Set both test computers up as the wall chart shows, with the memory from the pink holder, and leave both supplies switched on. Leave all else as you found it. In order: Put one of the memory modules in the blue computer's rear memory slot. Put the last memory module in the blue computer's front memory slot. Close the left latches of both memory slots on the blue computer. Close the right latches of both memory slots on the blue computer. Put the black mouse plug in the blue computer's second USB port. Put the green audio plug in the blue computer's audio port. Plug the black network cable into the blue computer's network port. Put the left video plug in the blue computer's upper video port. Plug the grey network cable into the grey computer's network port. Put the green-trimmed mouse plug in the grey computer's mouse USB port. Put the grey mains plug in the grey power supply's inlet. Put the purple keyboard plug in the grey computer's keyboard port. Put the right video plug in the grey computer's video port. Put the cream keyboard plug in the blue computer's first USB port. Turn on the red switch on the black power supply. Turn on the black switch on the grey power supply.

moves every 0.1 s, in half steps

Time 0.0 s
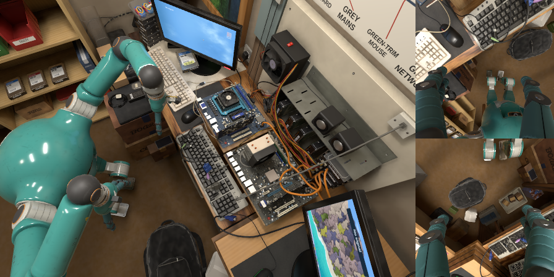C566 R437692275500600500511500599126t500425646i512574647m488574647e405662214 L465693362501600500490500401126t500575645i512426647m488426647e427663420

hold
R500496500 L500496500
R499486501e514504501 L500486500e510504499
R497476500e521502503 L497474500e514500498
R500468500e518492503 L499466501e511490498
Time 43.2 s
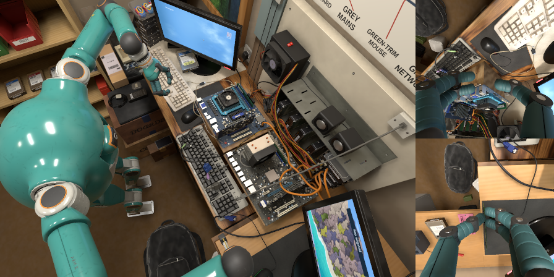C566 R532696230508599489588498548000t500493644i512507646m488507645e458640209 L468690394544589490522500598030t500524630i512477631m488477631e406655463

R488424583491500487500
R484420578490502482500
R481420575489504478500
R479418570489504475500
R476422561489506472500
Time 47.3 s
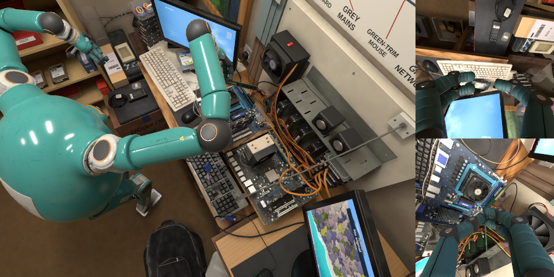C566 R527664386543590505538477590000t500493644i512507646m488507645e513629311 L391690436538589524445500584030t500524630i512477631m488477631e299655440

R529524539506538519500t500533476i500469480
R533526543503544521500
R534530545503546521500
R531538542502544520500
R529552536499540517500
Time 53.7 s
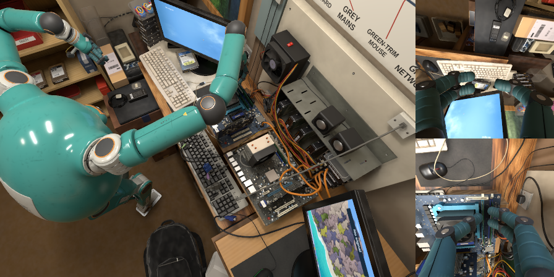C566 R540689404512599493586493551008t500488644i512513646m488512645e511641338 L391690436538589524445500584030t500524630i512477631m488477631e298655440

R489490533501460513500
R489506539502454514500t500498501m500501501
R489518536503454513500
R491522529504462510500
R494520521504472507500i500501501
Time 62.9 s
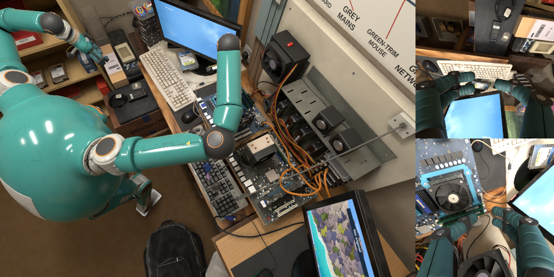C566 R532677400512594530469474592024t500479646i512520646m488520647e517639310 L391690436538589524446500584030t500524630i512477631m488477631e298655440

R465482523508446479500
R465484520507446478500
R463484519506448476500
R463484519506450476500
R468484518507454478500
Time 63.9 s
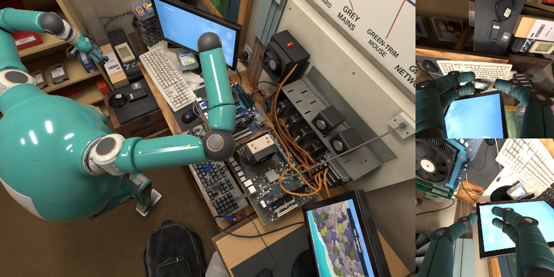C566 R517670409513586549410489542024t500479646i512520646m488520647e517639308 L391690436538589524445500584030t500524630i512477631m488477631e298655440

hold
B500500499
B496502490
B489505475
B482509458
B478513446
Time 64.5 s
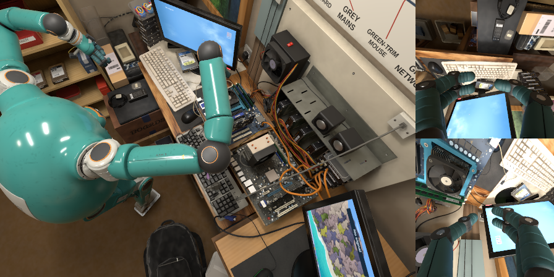C566 R519671400515587548412489547024t500479646i512520646m488520647e511639296 L395691434539590522450500587030t500524630i512477631m488477631e303655443

B475515439
R500500503 B475514437
B477513442
B480511452
B487507468
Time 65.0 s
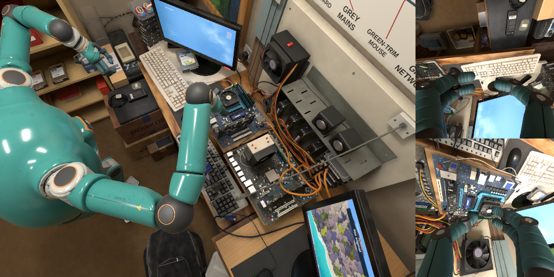C566 R519670360526586544425489565024t500479646i512520646m488520647e489639262 L405690421543589513471500596030t500524630i512477631m488477631e318655450

B494503485
B496498490
B492494480
B484490462
B476487448
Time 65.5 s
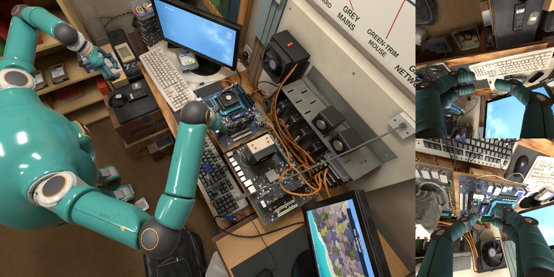C566 R519671340530587540432490573024t500479646i512520646m488520647e480639246 L412691412544590508481500598030t500524630i512477631m488477631e327655449

B472485439
B470485436
B472486439
B477488448
B483491461
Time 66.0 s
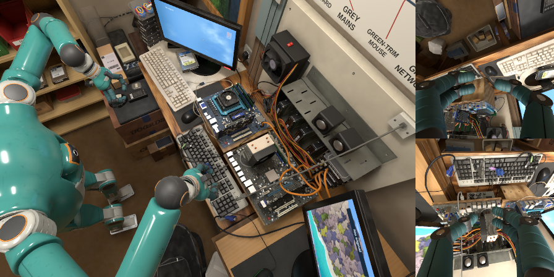C566 R512670287538586533450489586024t500479646i512520646m488520647e454639206 L424690382545589499503500600030t500524630i512477631m488477631e350655438

B491495478
hold
hold
hold
hold
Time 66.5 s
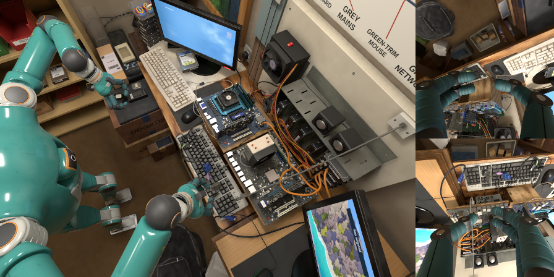C566 R511670280539586531453490588024t500479646i512520646m488520647e449639200 L426690378545589497507500600030t500524630i512477631m488477631e354655436

hold
hold
hold
R496508511500504500500t500503500i500497500m500497500
R490516522500508503500t500505498i500497499m500497499
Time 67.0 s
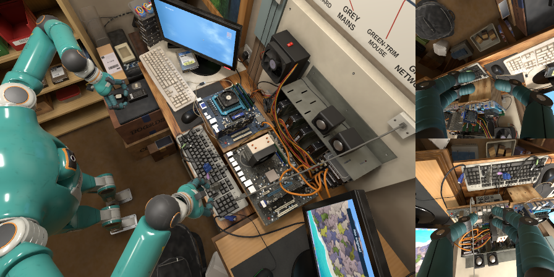C566 R510670280540586531454489588024t500479646i512520646m488520647e449639200 L426690377545589497507500600030t500524630i512477631m488477631e354655436

R485530540501514504500t500515494i500489496m500489496
R478540557501520504500t500504499i500497499m500497499
R473552572500526506500t500510497i500492498m500492498
R468558582501530507500t500497502i500502501m500501501
R468562584501532507500t500493503i500504502m500503502
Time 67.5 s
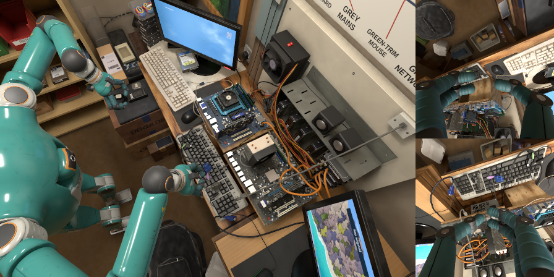C566 R504683297541588523474487596004t500491642i512512644m488512644e458642213 L426690377545589497507500600030t500524630i512477631m488477631e354655436

R468562584502534506500m500505502e536514586
R469560583501534504500e530514588
R467560583501532504500e526522599
R466564586503532503500e521528602
R468562584503532503500e512528604
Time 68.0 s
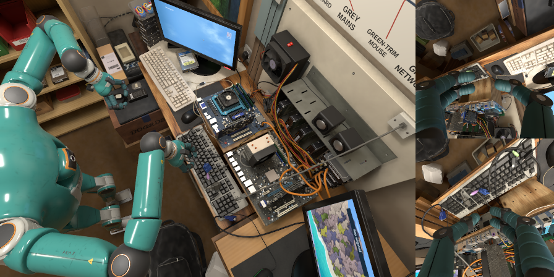C566 R495700320543590511506485599017t500482646i512517646m488516646e466648239 L426690377545589497507500600030t500524630i512477631m488477631e354655436

R468560584501532501500
R468560584503532500500
R468562584503532500500
R469562583503532500500
R468562584501532499500
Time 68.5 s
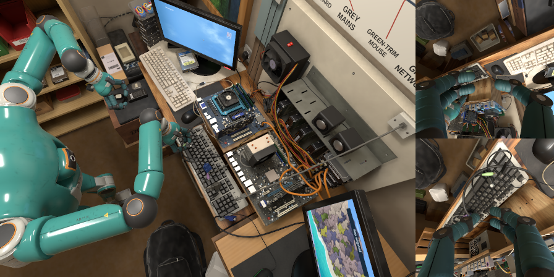C566 R486717343543590499536484592017t500482646i512517646m488516646e464658269 L426690377545589497507500600030t500524630i512477631m488477631e354655436

R469560583503532497500
R471554576503528497500e450532598
R476546564503524497500e450524582
R483532547503516497500
R490520528501510499500
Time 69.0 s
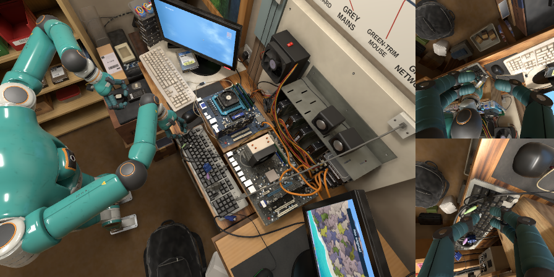C566 R479731362543590489557482580017t500482646i512517646m488516646e451667294 L426690377545589497507500600030t500524630i512477631m488477631e354655436

R495508512
hold
hold
R504508499
R506518500499500499500
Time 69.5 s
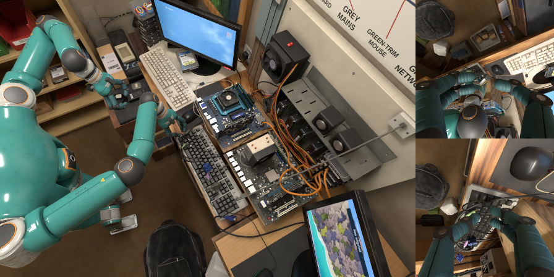C566 R479733363543589489559482579017t500482646i512517646m488516646e449668296 L426690377545589497507500600030t500524630i512477631m488477631e354655436

R507528499500500497500
R510534499
R511534498500500497500
R509528498
R507522499
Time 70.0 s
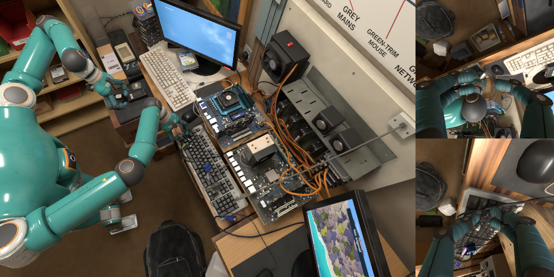C566 R481741363545588488558481579017t500482646i512517646m488516646e448673297 L426690377545589497507500600030t500524630i512477631m488477631e354655436

R504514499
hold
hold
Rt500505500i500497500m500497500
Ri500496500m500496500
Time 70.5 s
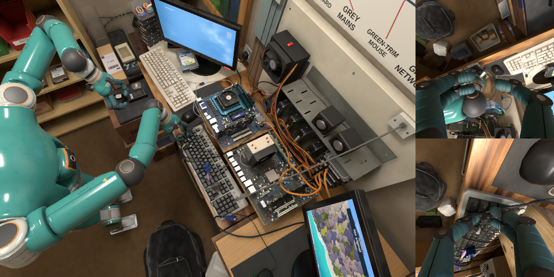C566 R482743363545588488558480579016t500483646i512516646m488516646e448674297 L426690377545589497507500600030t500524630i512477631m488477631e354655436

Rt500505500i500496500m500496500
Rt500505500i500496500m500496500
Rt500505500i500496500m500496500
Rt500506500i500496500m500496500
Rt500500499i500495500m500501500
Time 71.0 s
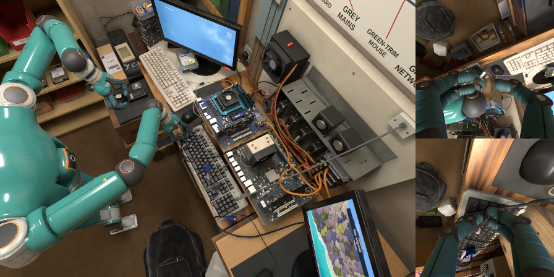C566 R482743363545588488558480579005t500489646i512511647m488512647e448674297 L426690377545589497507500600030t500524630i512477631m488477631e354655436

Rt500510495i500493497m500493497
Rt500526486i500481491m500480491
Rt500538474i500471483m500469483
Rt500539470i500469481m500467481
hold
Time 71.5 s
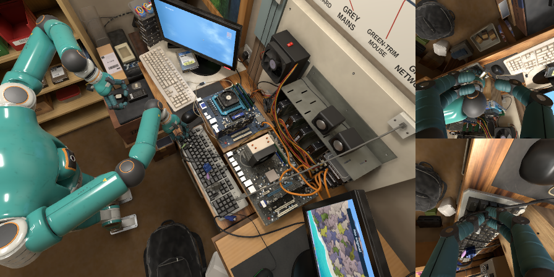C566 R482743363545588488558480579000t500493645i512509646m488510646e448674297 L426690377545589497507500600030t500524630i512477631m488477631e354655436

hold
hold
R500498500t500536472
R500492500t500533476i500476486m500471484
R500482500t500528481i500480489m500475487
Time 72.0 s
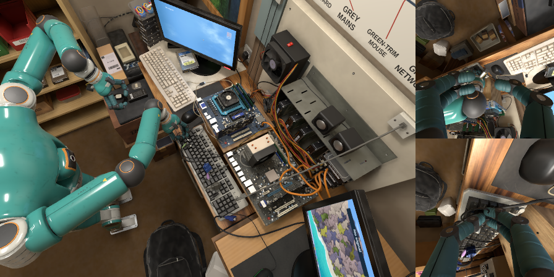C566 R482742363545588488558480579000t500493644i512507645m488511646e448674297 L426690377545589497507500600030t500524630i512477631m488477631e354655436

R500472500t500527483i500481490m500476488
R500464500
R500468500
R500478500
hold
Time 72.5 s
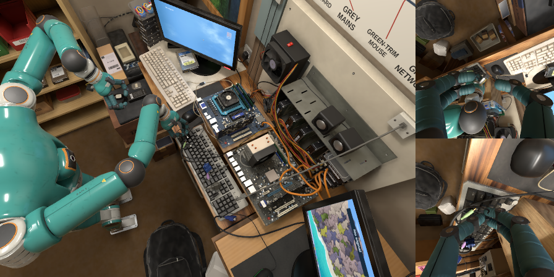C566 R482734363545588489558480579000t500493645i512507645m488511646e449670296 L426690377545589497507500600030t500524630i512477631m488477631e354655436

hold
R500500500
hold
hold
hold
